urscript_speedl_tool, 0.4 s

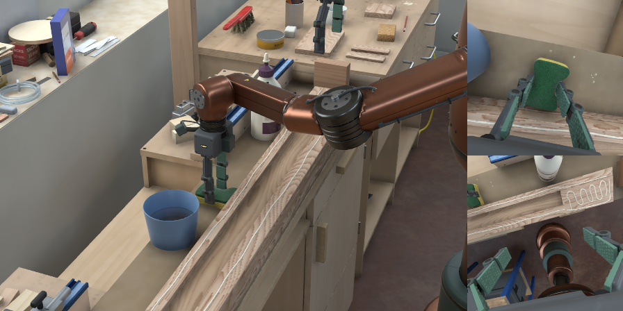R 225 763 1841, 0 100 0, 39 0 92, 138. L -64 1064 1627, 0 100 2, 47 -1 88, 48. Camera 2021, -1 51 86, 100 2 0

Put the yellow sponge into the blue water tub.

speedl(in_tool([0.000, -0.003, 0.000, 0.00, 0.00, 0.00]), a=5) # right
rq_move(0) # right
speedl(in_tool([0.007, 0.122, -0.001, 0.00, 0.00, 0.00]), a=5) # left
rq_move(168) # left
